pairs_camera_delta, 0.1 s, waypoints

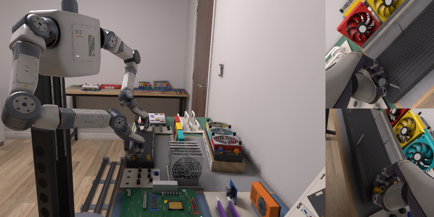R -133 214 1073, -3 97 22, 66 -15 74, 12, tips 14 34 124, 24 61 125, 6 60 125, -10 40 61, -21 39 56. L -126 125 1458, -3 97 23, -98 -7 18, 12, tips 15 -32 124, 24 -59 125, 6 -58 125, -10 -40 62, -21 -40 55. Base. Camera 1299, 3 -97 -22

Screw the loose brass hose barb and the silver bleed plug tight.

R: position x=+0 y=+0 z=+1 rotation rx=-1.6 ry=+47.0 rz=+10.7 grip=-12 thumb thumb_x=+4 thumb_y=+20 thumb_z=-7 index index_x=-1 index_y=-10 index_z=-4 middle middle_x=+0 middle_y=-10 middle_z=-4 ring ring_x=+0 ring_y=+1 ring_z=-4 little little_x=+0 little_y=+1 little_z=-3 | L: position x=+0 y=-1 z=+0 rotation rx=-1.4 ry=+43.0 rz=+10.3 grip=-12 thumb thumb_x=+2 thumb_y=-18 thumb_z=-6 index index_x=-2 index_y=+10 index_z=-3 middle middle_x=-1 middle_y=+7 middle_z=-3 ring ring_x=+0 ring_y=+0 ring_z=-4 little little_x=+0 little_y=+0 little_z=-3 | base forward=+0 left=+0 turn_left=+0.0
